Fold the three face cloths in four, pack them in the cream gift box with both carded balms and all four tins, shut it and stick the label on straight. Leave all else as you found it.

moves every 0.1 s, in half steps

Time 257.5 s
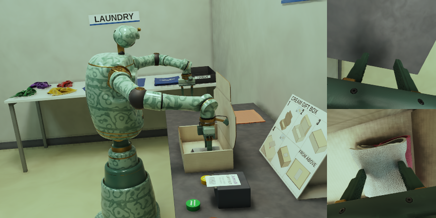C516 R540647579500600500501500400064e468580581 L531635784500600500400500498050e481571835

R500506500
R500506500
R499506501
R499506501
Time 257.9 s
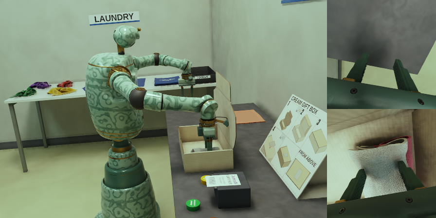C516 R540649579500600500501500400064e468581581 L531635784500600500400500498050e481571835

R500506500
hold
R499504499
R497504500
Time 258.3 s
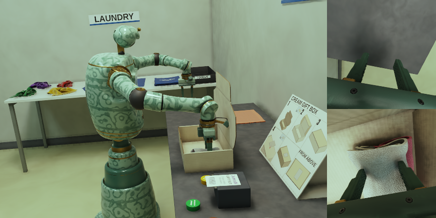C516 R540649578500600500501500400064e468581581 L531635784500600500400500498050e481571835

hold
R500504500
R500504500
R500504500
R499504499
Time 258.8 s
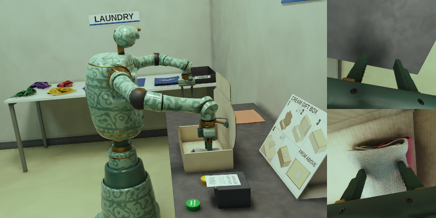C516 R540650579500600500501500400064e468581582 L531635784500600500400500498050e481571835

R499506499
hold
hold
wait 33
R499504499497500500500
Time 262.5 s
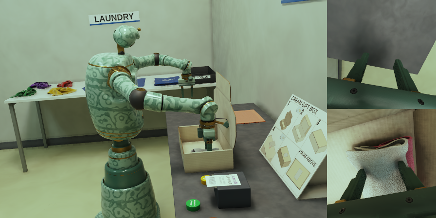C516 R540650578500600500501500400064e468581582 L531635784500600500400500498050e481571835

R500506497494500500500
R499506496492500500500
R499506496492500500500
R499506496494500500500
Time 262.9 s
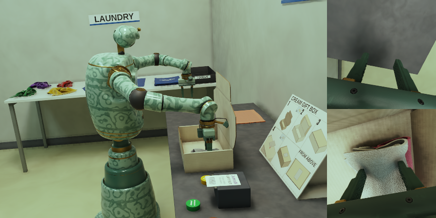C516 R540651578500600494501494400064e468581582 L531635784500600500400500498050e481571835

R499506496
hold
hold
R499506499
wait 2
R497508497
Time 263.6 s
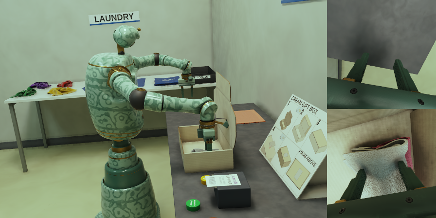C516 R540651578500600494501494400064e468582582 L531635784500600500400500498050e481571835

hold
hold
R499506499499500501506
hold
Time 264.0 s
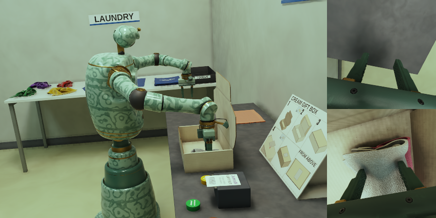C516 R540651578500600493501493400068e468582582 L531635784500600500400500498050e481571835

R499506501
hold
R499506501500500500506
hold
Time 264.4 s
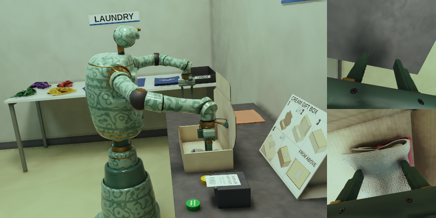C516 R540652578500600493501493400075e468582582 L531635784500600500400500498050e481571835

R499506501
R499506501
R499508501501500501506
hold
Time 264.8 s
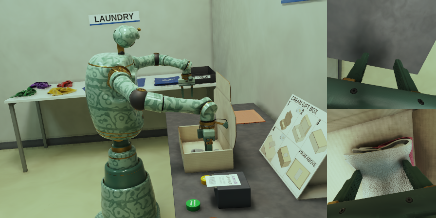C516 R540652579500600493501493400082e469582582 L531635784500600500400500498050e481571835

R499506501
hold
R499506501501500499506
R497506503
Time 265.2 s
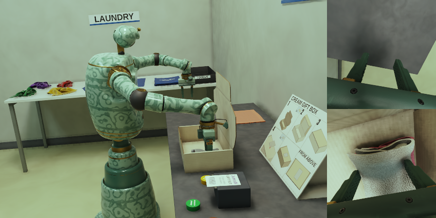C516 R540652579500600493501493400088e469582582 L531635784500600500400500498050e481571835

R497506503
hold
R499506501501500501506
R500506503
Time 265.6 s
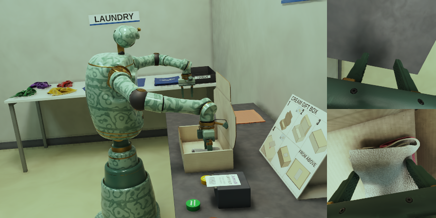C516 R540653579500600492501492400094e468582582 L531635784500600500400500498050e481571835

R498506504
hold
R499506501
R499506501
hold
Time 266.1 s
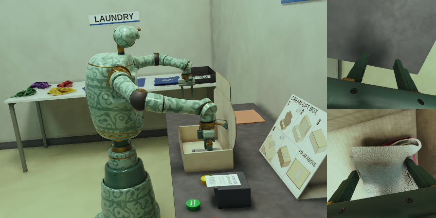C516 R540653580500600492501492400094e469582582 L531635784500600500400500498050e481571835

hold
hold
R499480501
R500462503
R500448503
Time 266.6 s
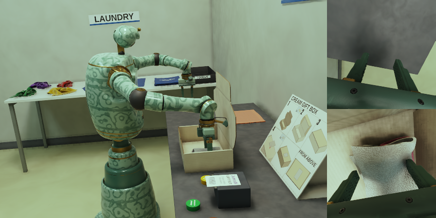C516 R540649580500600492501492400094e468581581 L531635784500600500400500498050e481571835

R498442504503500500492
R496436504
R493434507503500500485
R484436515506500500500
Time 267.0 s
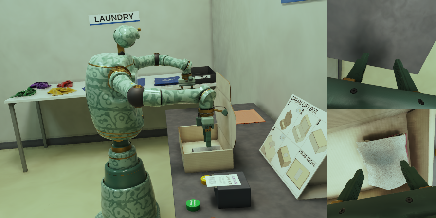C516 R539637581500600494501494400071e466577580 L531635784500600500400500498050e481571835

R472440523507500499489
R462448527507500499500
R459454529507500502490
R458460531507500502500
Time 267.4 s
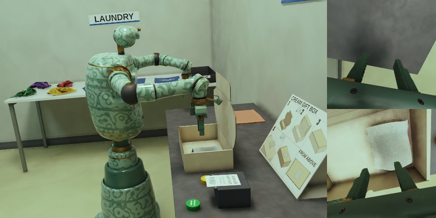C516 R532625586501600499502499400050e460573578 L531635784500600500400500498050e481571835

R462468530
R474482519
hold
R499500501
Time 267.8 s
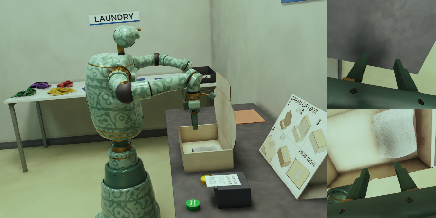C516 R527621590501600501502501400050e455572576 L531635784500600500400500498050e481571835

hold
R500500500501498501500
R501498499500490500500
R503500497500482500503
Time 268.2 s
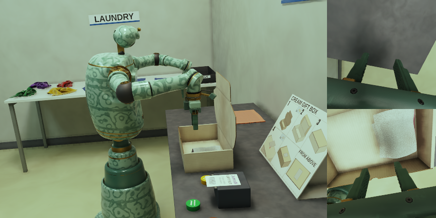C516 R527621590500600501504501400050e456572576 L531635784500600500400500498050e481571835

R504500496500476500500
R504500496500476500503
R504500496500474500500
R504502496500474500500
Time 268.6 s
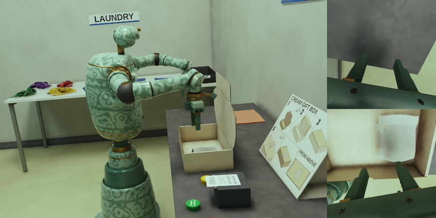C516 R528621589500600501522501402054e457572577 L531635784500600500400500498050e481571835

R506502495500472500500
R505502493500470500504
R506504492500468500500
R507504493500466500500
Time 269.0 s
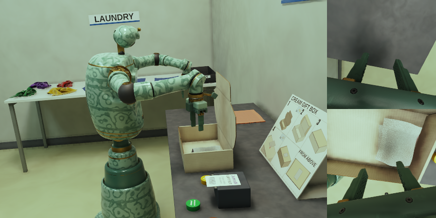C516 R529622588499600501543501410058e458573577 L531635784500600500400500498050e481571835

R507504493500466500500
R507506493500464500504
R507508490500464500500
R507508490501464499500
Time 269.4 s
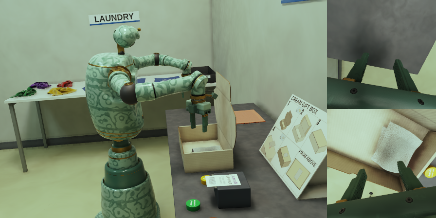C516 R531623586499600501565501424062e459574578 L531635784500600500400500498050e481571835

R510508491501462499500
R510510491500462500504
R510512491500464500500
R507512490500464500500
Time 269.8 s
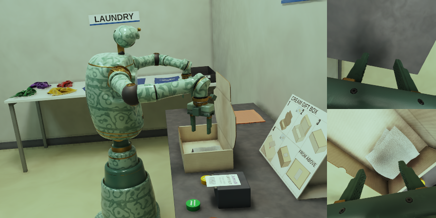C516 R533626584499600501583501445066e461575578 L531635784500600500400500498050e481571835

R507512490499464499500
R507512490499466499504
R509512492500468500500
R509514492500470500500
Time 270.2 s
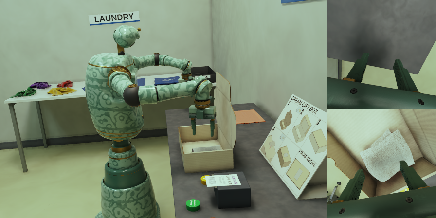C516 R535628582499600500594501467070e463576579 L531635784500600500400500498050e481571835

R507518493500472500500
R506520492500474500500e506502503
R506526492500474500500e506502503
R507534490499474499500
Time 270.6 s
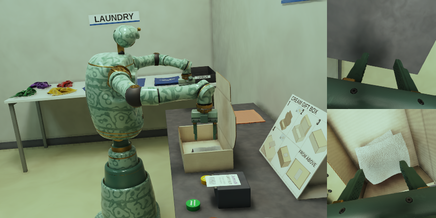C516 R537633580499600500599501487070e465577580 L531635784500600500400500498050e481571835

R507538493500476500500
R506534492500478500500
R502522496
hold
